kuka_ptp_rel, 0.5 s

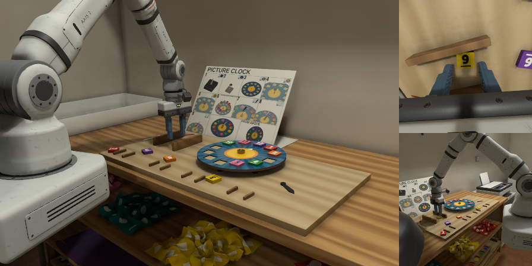R joints 4 45 99 -1 36 116, 618 -38 862, 1 -1 -100, -88 48 -1, 42. Torso joints 533. Base. Camera -443 -612 1201, 88 40 -27, 41 -91 -3

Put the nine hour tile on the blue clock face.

PTP_REL {A1 -0.08, A2 0.99, A3 -0.20, A4 0.00, A5 -0.77, A6 0.08}
